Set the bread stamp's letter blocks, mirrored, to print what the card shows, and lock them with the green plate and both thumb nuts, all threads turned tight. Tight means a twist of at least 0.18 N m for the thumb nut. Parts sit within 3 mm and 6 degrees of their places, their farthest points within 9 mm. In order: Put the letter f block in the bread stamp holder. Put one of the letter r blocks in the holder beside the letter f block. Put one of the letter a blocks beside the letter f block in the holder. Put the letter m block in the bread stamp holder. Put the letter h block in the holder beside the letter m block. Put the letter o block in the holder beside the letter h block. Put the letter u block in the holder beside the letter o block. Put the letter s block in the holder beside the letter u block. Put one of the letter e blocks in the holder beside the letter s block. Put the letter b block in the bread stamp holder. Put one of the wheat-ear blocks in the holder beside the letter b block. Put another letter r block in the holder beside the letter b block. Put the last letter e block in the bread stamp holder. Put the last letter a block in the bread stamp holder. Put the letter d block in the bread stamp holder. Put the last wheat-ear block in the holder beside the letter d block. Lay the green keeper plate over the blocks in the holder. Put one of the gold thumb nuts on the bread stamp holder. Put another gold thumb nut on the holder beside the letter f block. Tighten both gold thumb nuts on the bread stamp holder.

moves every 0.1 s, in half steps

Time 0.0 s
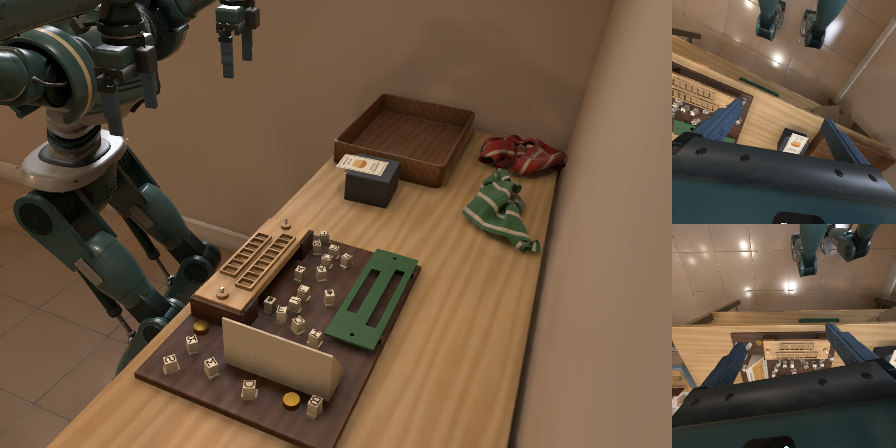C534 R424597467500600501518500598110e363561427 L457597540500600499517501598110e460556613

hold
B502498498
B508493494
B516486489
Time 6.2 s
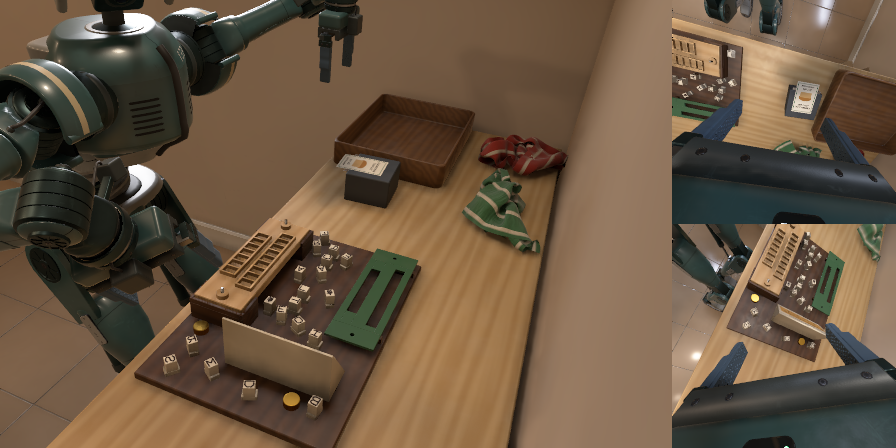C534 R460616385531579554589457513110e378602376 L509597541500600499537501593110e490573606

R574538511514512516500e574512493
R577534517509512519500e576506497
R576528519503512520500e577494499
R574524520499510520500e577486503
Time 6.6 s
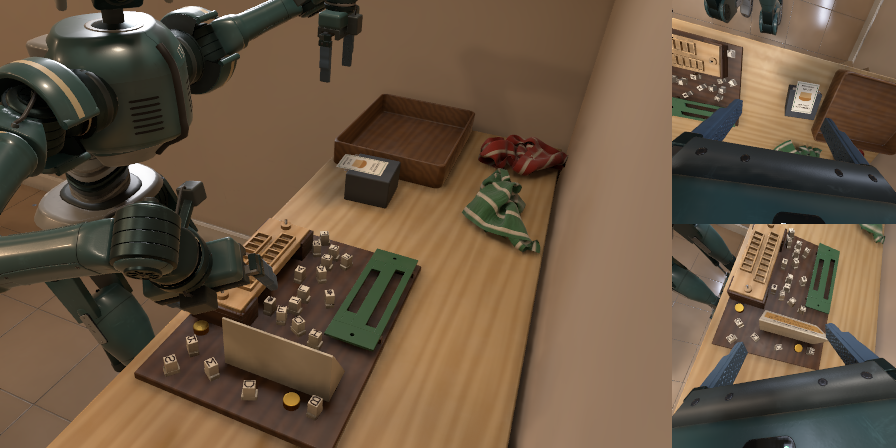C534 R477623389524578558595469501110e395604375 L509597541500600500537501593110e490573606

R569516516493510519500e574472506
R565510515489512520500e570468510
R558506510485514520500e568464512
R547504505479516523500e563456513
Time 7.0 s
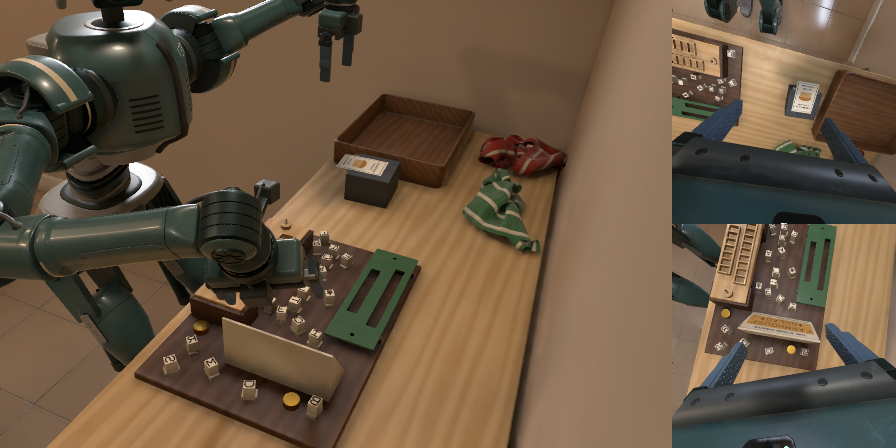C534 R491626392516585550599485495110e411597377 L509597541500600499537501593110e490572606

R540498500473520524500e557450518 Le500500498
R534490495471522522500e552448521
R529484488469522521500e544452524 L500500500
R524478484470522514500e540450523
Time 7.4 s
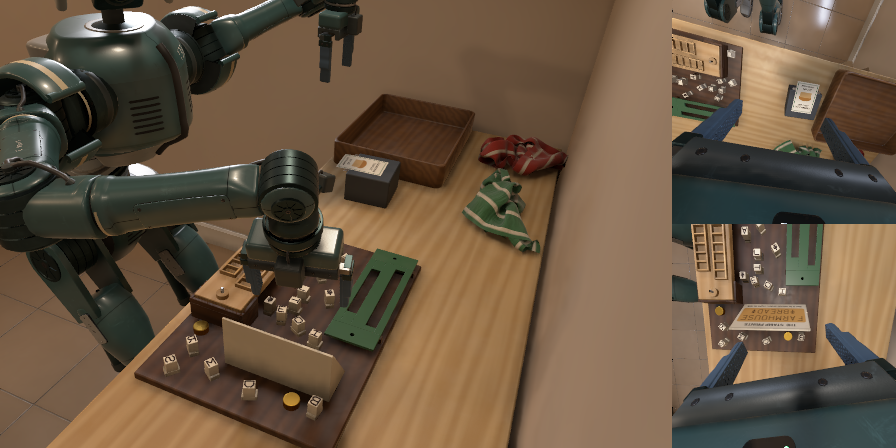C534 R499624391506595529598500481110e423586382 L509597541500600500537501593110e490573606

R520476483471522512500e534454523
R516474482475520508500e525456521
R514472484477518505500e521462519
R510474484479514505500e517470518
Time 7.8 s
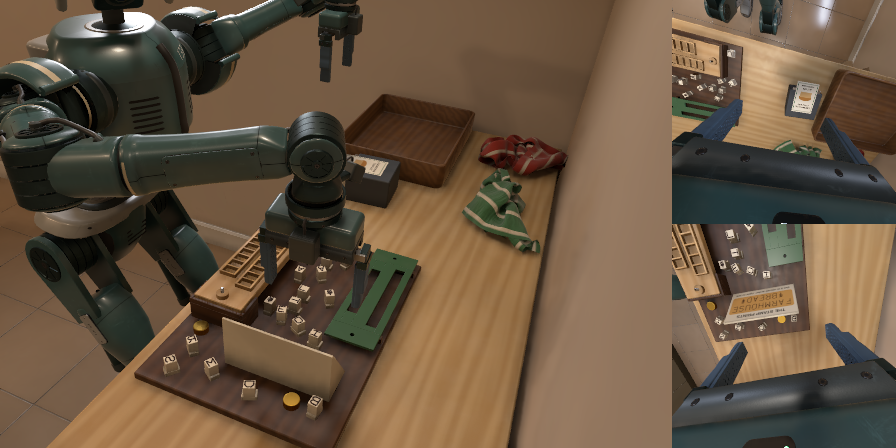C534 R502620388502599512594502467110e428577387 L509597541500600499537501593110e490572606

R508480487484512504500e510480515
R505484489488508502500e507484509
R501492494494504501500e503488506
R502496498498502500500
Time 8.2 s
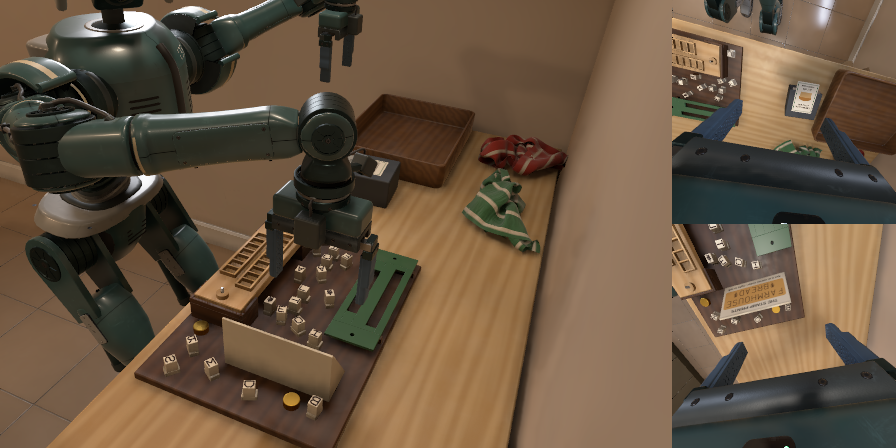C534 R504616385500600501591501460110e430573389 L509597541500600499537501593110e490573606

hold
hold
hold
hold
R500500514500498500460
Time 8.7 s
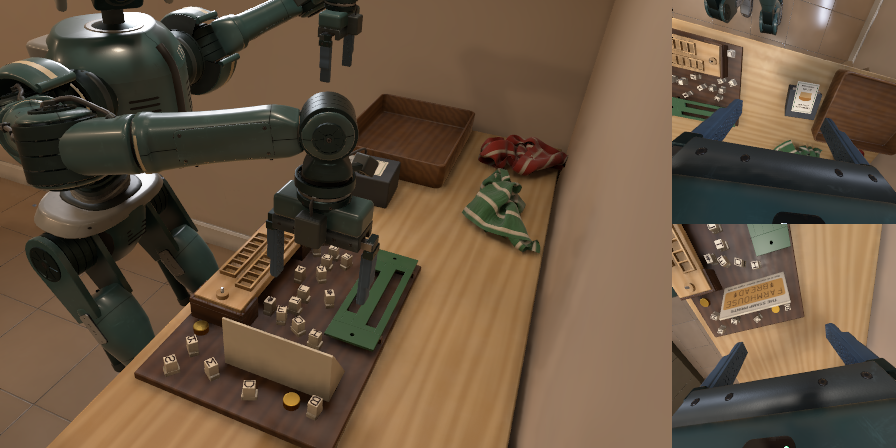C534 R504615385500600500591501459110e431572389 L509597541500600499537501593110e490573606

R501500532500496500460
R502500556500492500460
R501500579500490500460
R503500592500488498460
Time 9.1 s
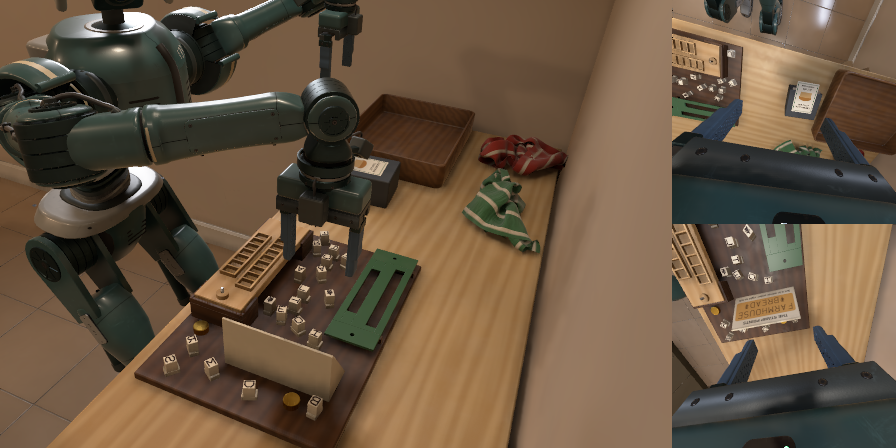C534 R504615399500600500594500465074e431572390 L509597541500600500537501593110e490573606

R504500596500486498460
R502500599502486500460
R502500597502486502465
R504500596502486500500
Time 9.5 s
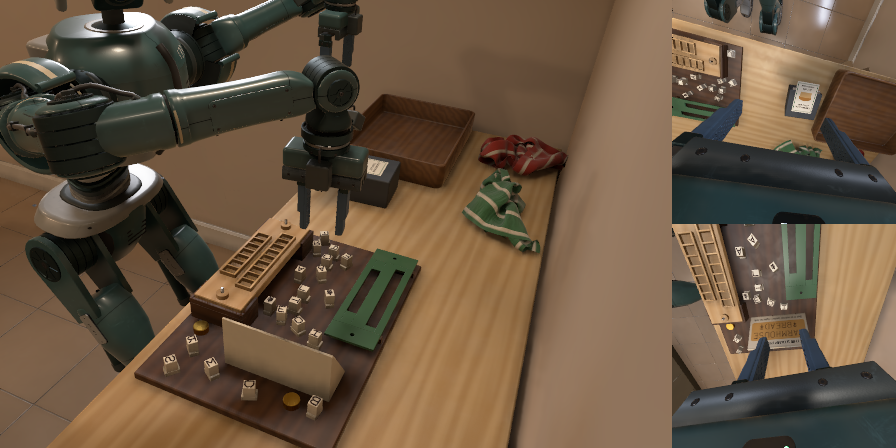C534 R505615421500600500597500475038e435571393 L509597541500600500537501593110e490573606

R504500594502488500500
R502500595500488500500e531484534
R504500596500486500500
R504504596502486500500
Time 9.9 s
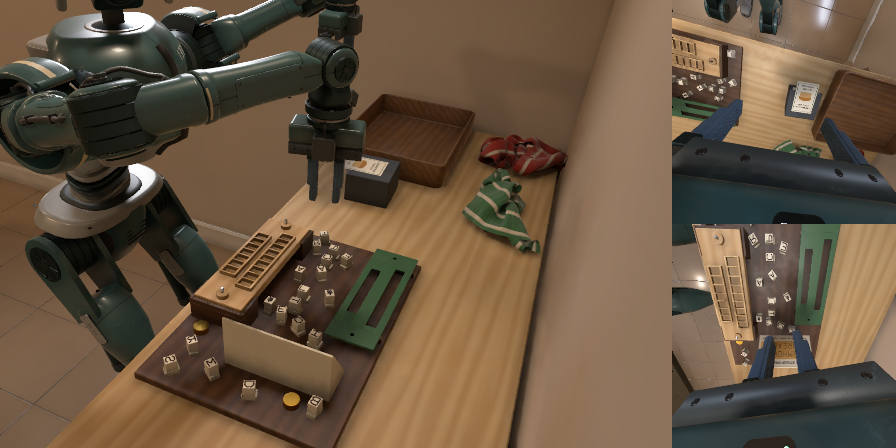C534 R505615442500600500599500485026e442568401 L509597541500600500537501593110e490573606

R502516597502486500500
R502538597502486500500
R504562594502488500500
R504576596500488500500
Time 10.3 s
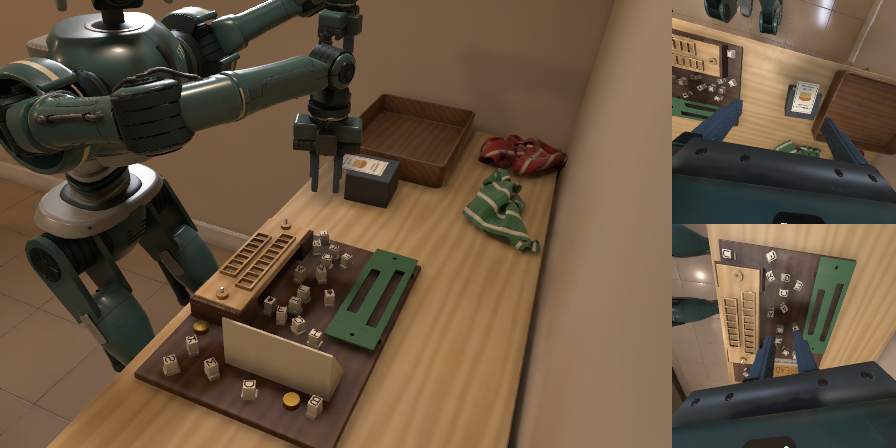C534 R506625463500600501600500495026e451571410 L509597541500600500537501593110e490573606

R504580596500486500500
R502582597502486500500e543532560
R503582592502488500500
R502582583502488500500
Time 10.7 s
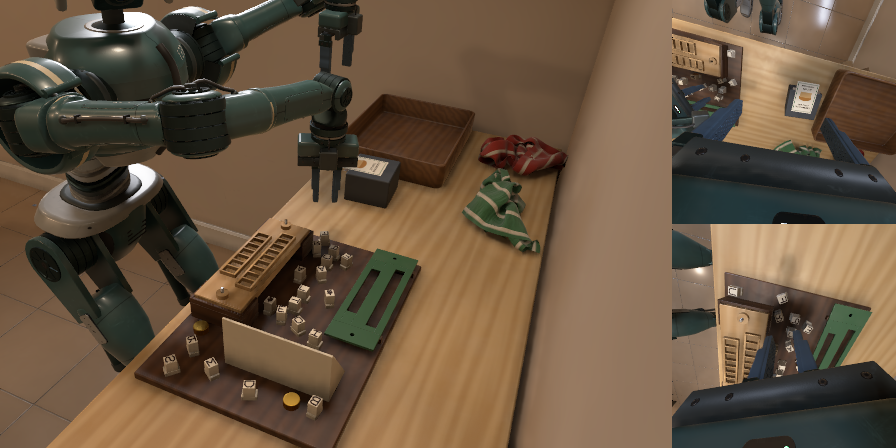C534 R507643484499600501600501504026e460578424 L509597541500600500537501593110e490573606

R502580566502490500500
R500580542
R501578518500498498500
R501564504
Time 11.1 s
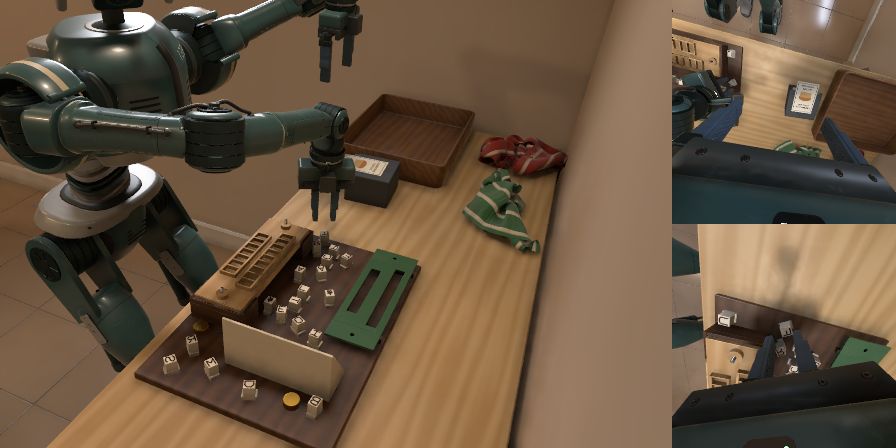C534 R507659491499600501600501508026e465588432 L509597541500600500537501593110e490573606

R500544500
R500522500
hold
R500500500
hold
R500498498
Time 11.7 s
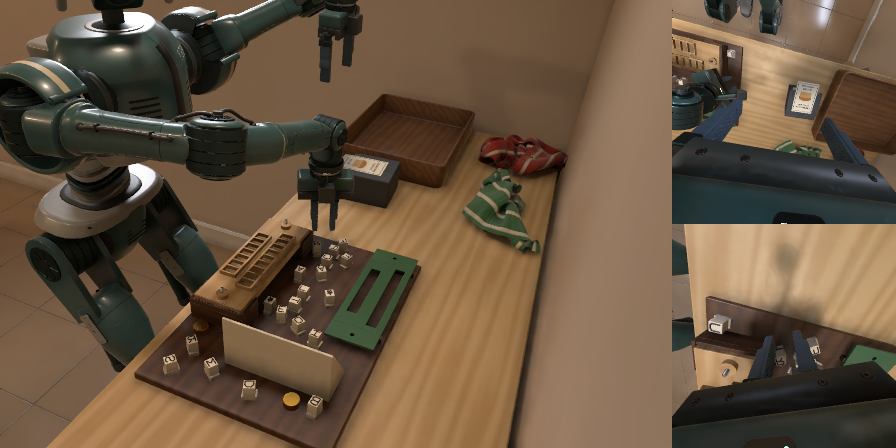C534 R507665491500600501600500508026e465591432 L509597541500600499537501593110e490573606

R500488500
R504480497500498500500
R520484487500492500500
R539496474500486502500
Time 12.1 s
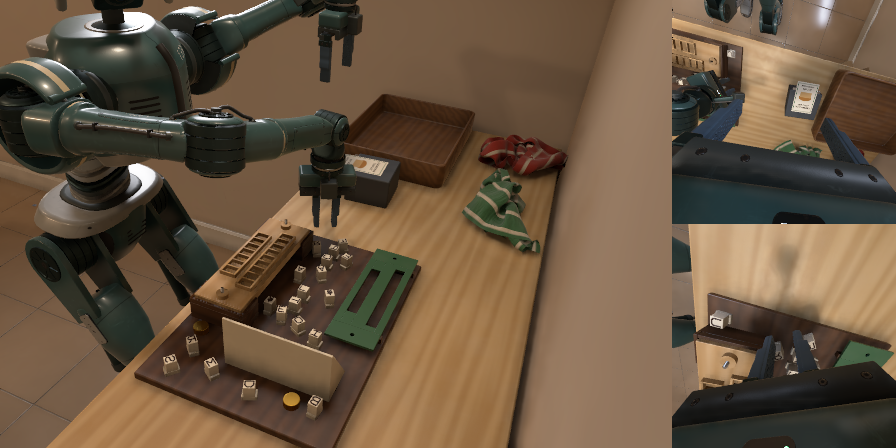C534 R508662490500600501599500511026e465590432 L509597541500600499537501593110e490573606

R548512469500484502500
R544522471502484500500
R528518482
R509508493500496500500
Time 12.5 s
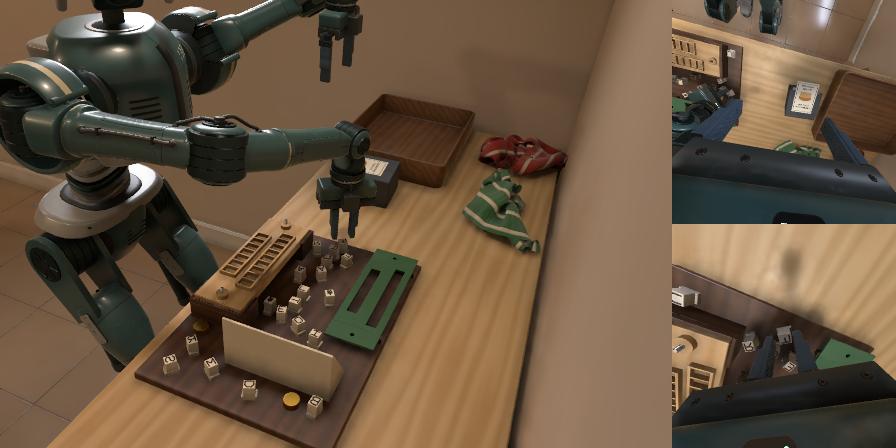C534 R517665484499600502598500521026e465594433 L509597541500600499537501593110e490573606

R502500500
hold
hold
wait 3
R500498502
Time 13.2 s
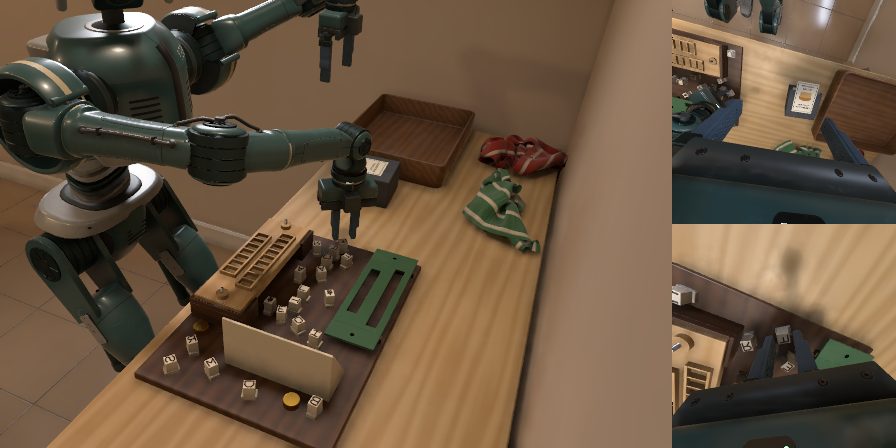C534 R517665484499600502598501521026e465594433 L509597541500600499537501593110e490573606

hold
hold
hold
R498502498500502500497
R498506498
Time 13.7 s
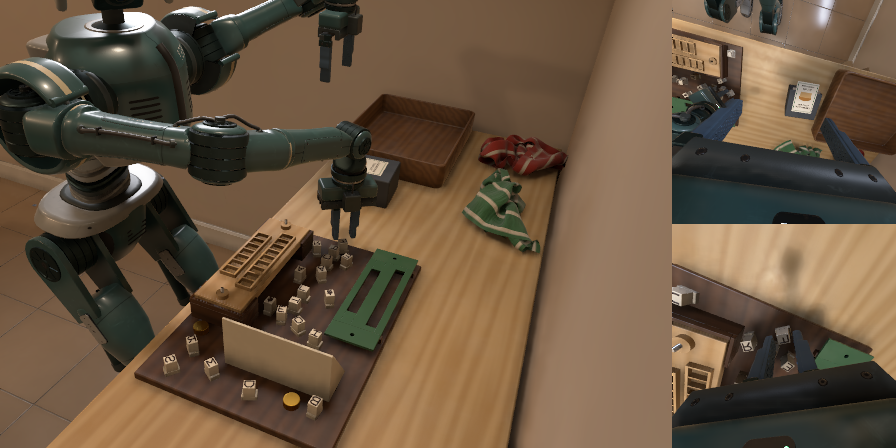C534 R517665484499600502598501521024e465594433 L509597541500600499537501593110e490573606

R498520498500502500500
R500530500
R500526500
R500516500
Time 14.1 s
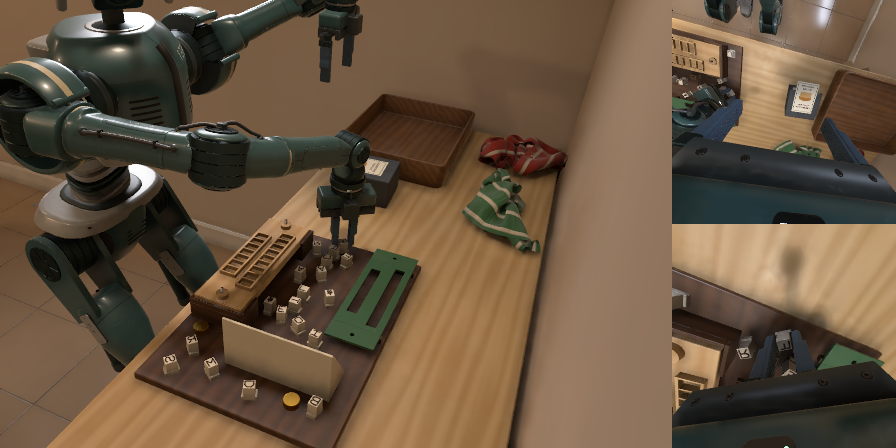C534 R517670484499600502598501520023e465596434 L509597541500600499537501593110e490573606

hold
hold
R500500500500500500477
hold
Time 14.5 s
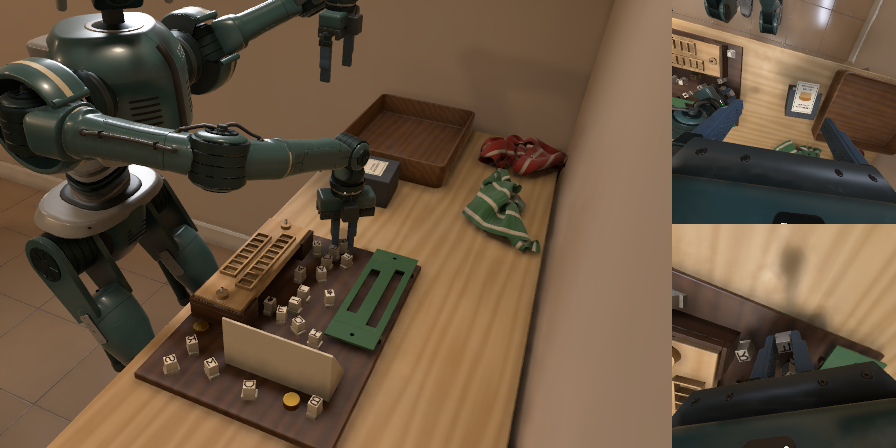C534 R517671484499600501598501520018e465597434 L509597541500600499537501593110e490573606

hold
hold
hold
hold
R500482500
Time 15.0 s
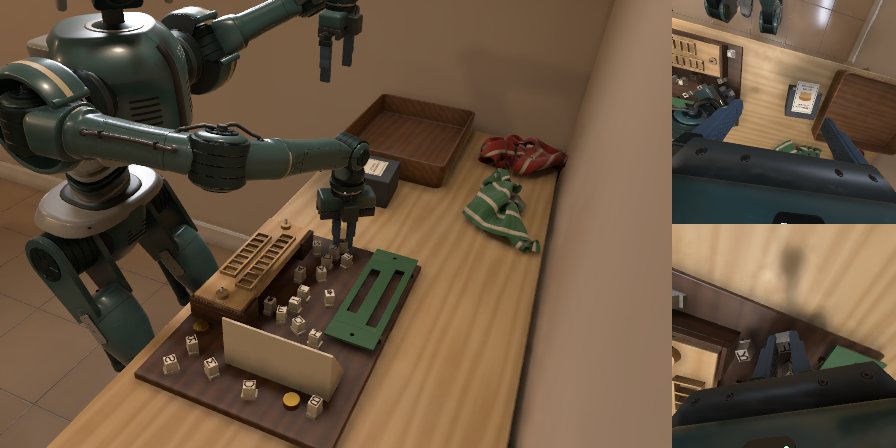C534 R517671484499600501598501520017e465597434 L509597541500600499537501593110e490573606

R500462500
R498440498500502500500
R491428491500504500500
R474426471498510500500
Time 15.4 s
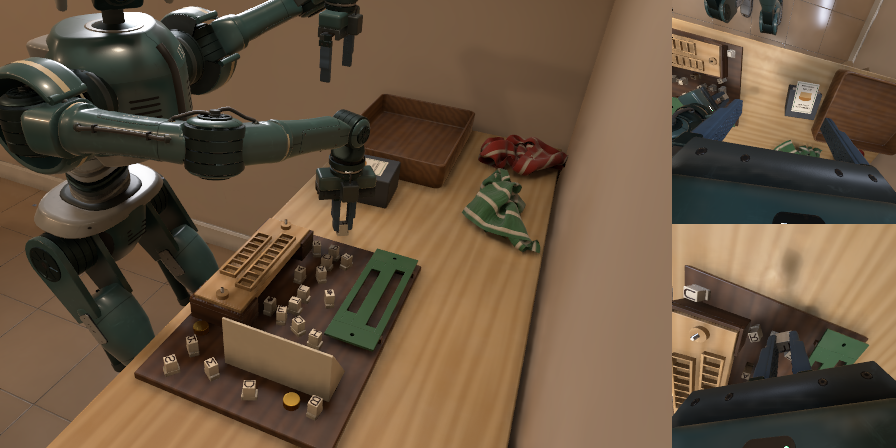C534 R515657483500600502598500518017e465590431 L509597541500600499537501593110e490573606

R455434452498518502500
R436458433498526502500
R424484422496530503500e451468412
R419496417497534505500e445476415
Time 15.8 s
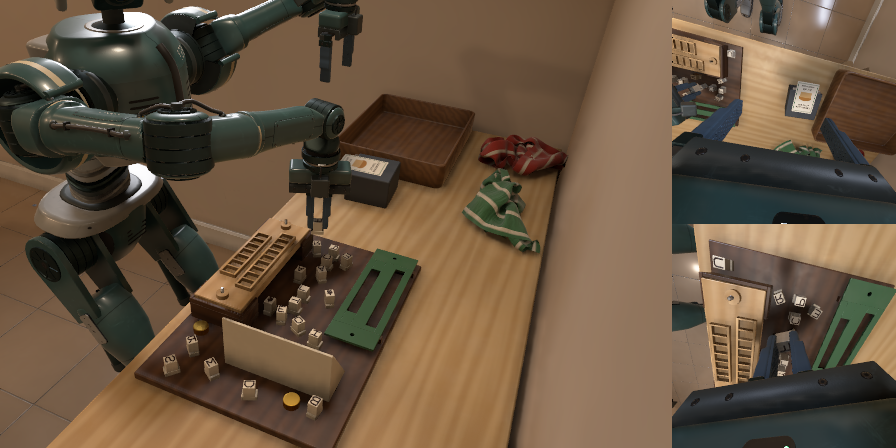C534 R501649468499600500600501498017e457582414 L509597541500600499537501593110e490573606

R417500417497534505500e437482416
R417502415497534505500e429486417
R417502415497532505500e427490426
R420502419497532505500e424494432
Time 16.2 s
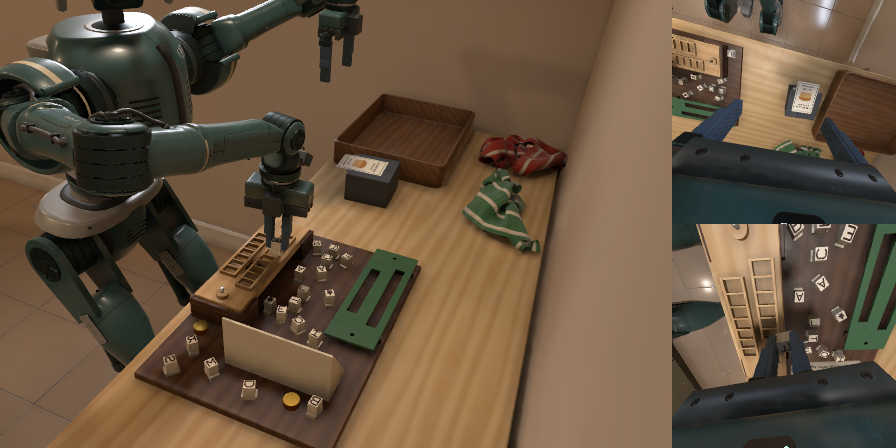C534 R483649450496600498596503474017e442578396 L509597541500600499537501593110e490573606

R427502426499530504500e423498440
R446502445499522504500
R465502465498514502500
R483502482
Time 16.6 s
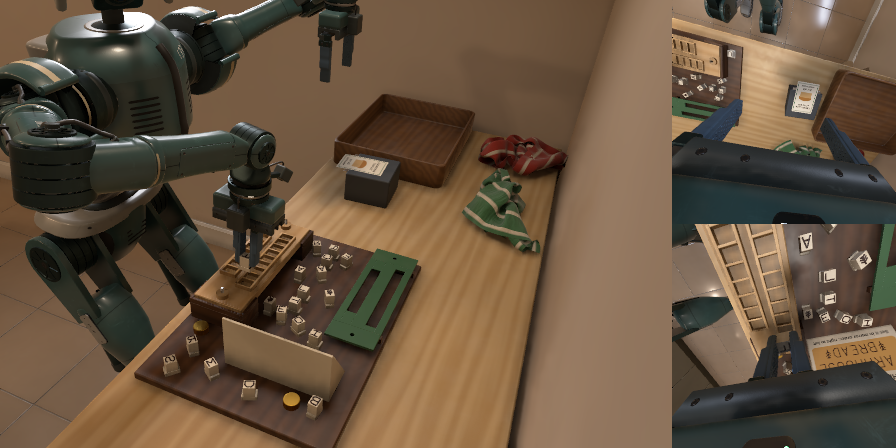C534 R473649440494600498592505460017e429578387 L509597541500600499537501593110e490573606

hold
R500500500500500502500
hold
hold
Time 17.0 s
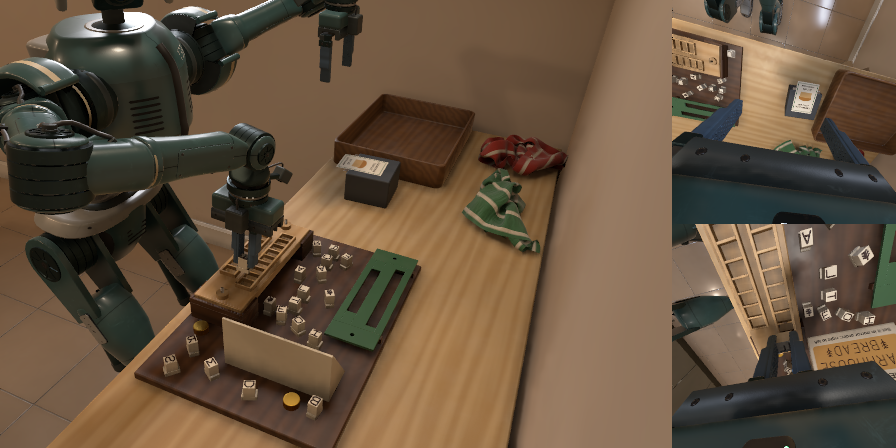C534 R473649439493600498591505460017e428578386 L509597541500600499537501593110e490573606

R500518500
R502534498
R502534498
R500526500
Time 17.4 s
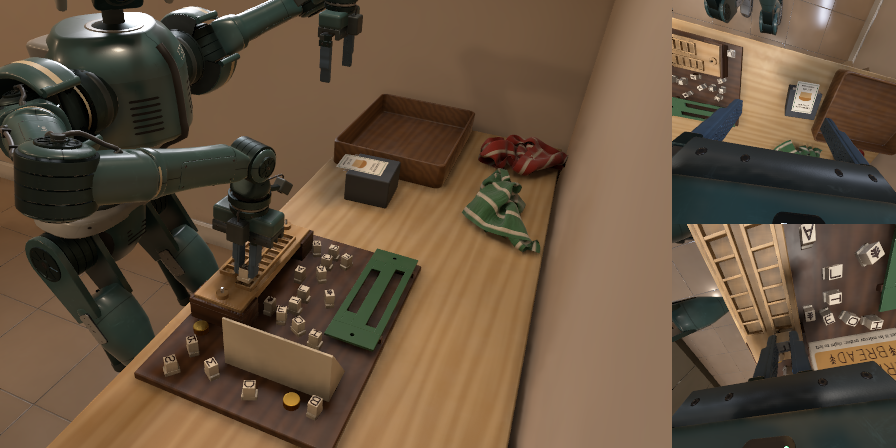C534 R473655439493600498591506459017e429581386 L509597541500600500537501593110e490573606

R502514502
R504506501500500498500
R502504502501500496500
R500506500503500493500
